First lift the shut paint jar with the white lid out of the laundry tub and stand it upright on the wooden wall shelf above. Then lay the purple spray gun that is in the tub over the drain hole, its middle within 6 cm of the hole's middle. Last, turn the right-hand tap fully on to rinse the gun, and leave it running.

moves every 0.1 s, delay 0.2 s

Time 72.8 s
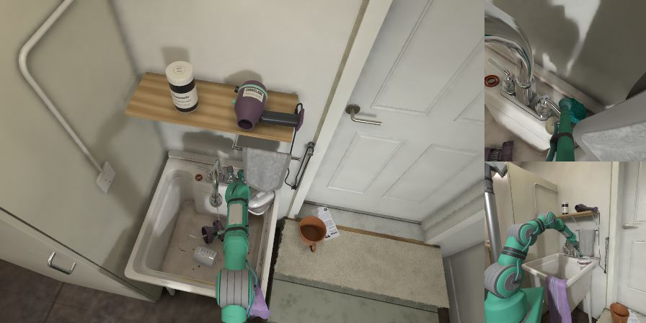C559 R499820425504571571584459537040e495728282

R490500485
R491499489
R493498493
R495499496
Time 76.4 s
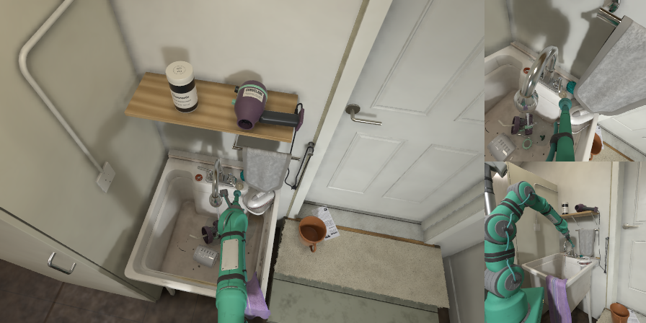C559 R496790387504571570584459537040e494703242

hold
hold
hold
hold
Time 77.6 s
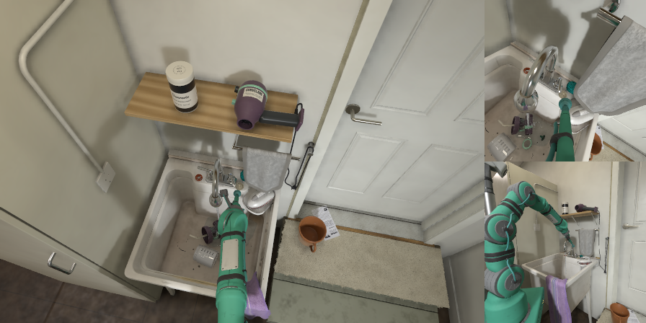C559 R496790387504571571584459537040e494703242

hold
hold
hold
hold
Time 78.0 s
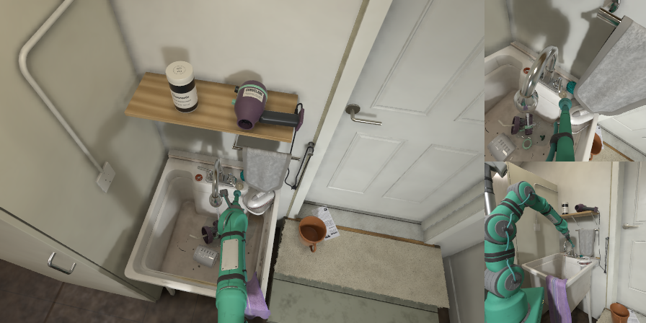C559 R496790387504571571584459537040e494703242

hold
hold
hold
hold
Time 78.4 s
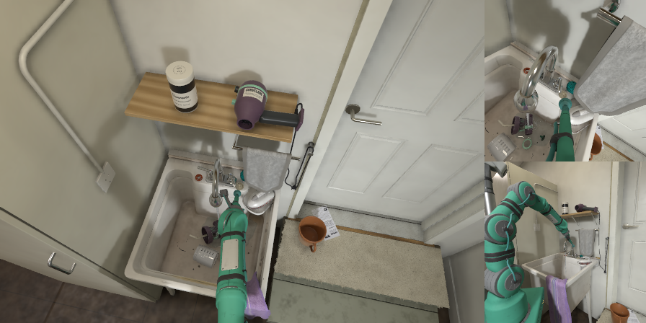C559 R496790387504571571584459537040e494703242

hold
hold
hold
hold
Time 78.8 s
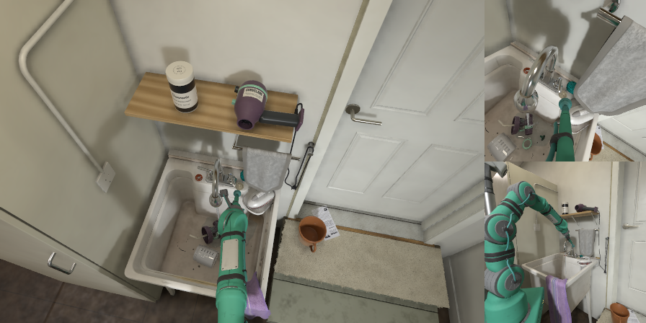C559 R496790387504571571584459537040e494703242

hold
hold
hold
hold
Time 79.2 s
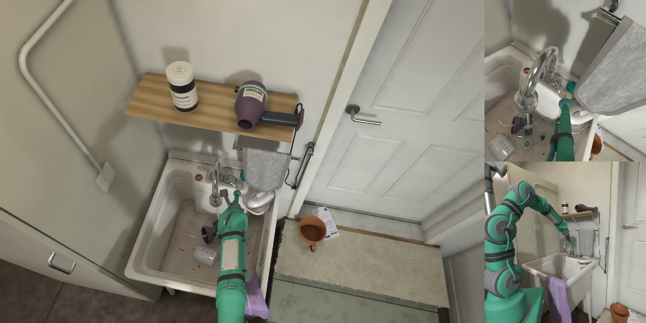C559 R496790387504571571584459537040e494703242

hold
hold
hold
hold
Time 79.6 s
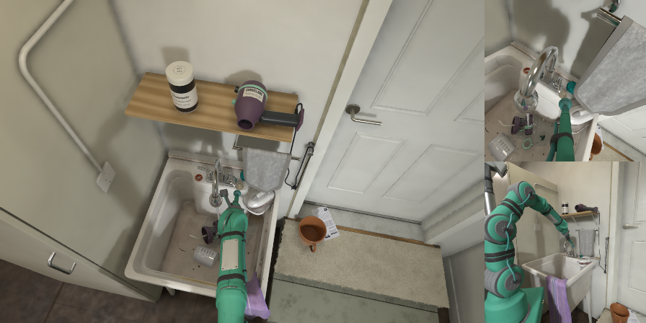C559 R496790387504571571584459537040e494703242

hold
hold
hold
hold
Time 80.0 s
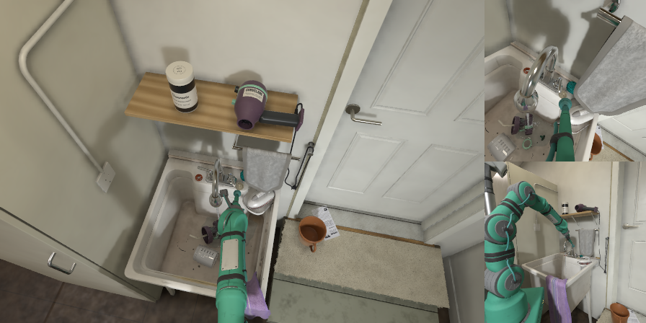C559 R496790387504571571584459537040e494703242

hold
hold
hold
hold
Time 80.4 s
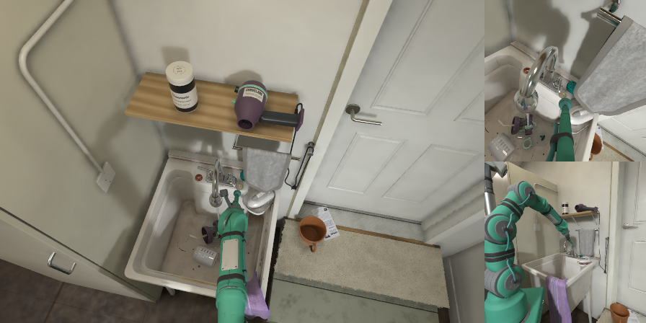C559 R496790387504571571584459537040e494703242

done
